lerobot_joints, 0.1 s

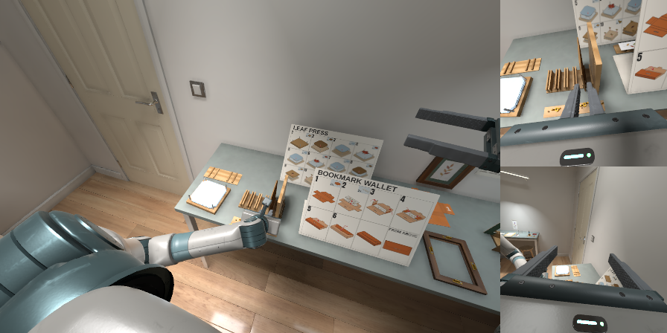R joints 47 16 -7 97 -83 83 -38, 658 -61 574, 11 99 -10, 99 -11 0, 128. L joints 8 32 -43 119 -14 -80 -115, 560 240 113, 72 18 -67, 24 -97 0, 18. Torso joints 904. Base. Camera 125 44 833, 60 39 -70, 54 -84 0
{"right_j1.pos": 46.9, "right_j2.pos": 16.2, "right_j3.pos": -6.6, "right_j4.pos": 96.6, "right_j5.pos": -82.8, "right_j6.pos": 82.5, "right_j7.pos": -37.7, "right_grip.pos": 100, "left_j1.pos": 8.3, "left_j2.pos": 31.8, "left_j3.pos": -43.2, "left_j4.pos": 119.3, "left_j5.pos": -14.3, "left_j6.pos": -79.6, "left_j7.pos": -115.3, "left_grip.pos": 14, "t1.pos": 904.1, "forward.pos": 0.0, "left.pos": 0.0, "turn_left.pos": 0.0}

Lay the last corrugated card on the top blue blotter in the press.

{"right_j1.pos": 46.9, "right_j2.pos": 16.2, "right_j3.pos": -6.6, "right_j4.pos": 96.5, "right_j5.pos": -82.8, "right_j6.pos": 82.5, "right_j7.pos": -37.7, "right_grip.pos": 100, "left_j1.pos": 9.5, "left_j2.pos": 31.3, "left_j3.pos": -43.2, "left_j4.pos": 114.6, "left_j5.pos": -13.7, "left_j6.pos": -76.0, "left_j7.pos": -114.8, "left_grip.pos": 14, "t1.pos": 904.1, "forward.pos": 0.0, "left.pos": 0.0, "turn_left.pos": 0.0}
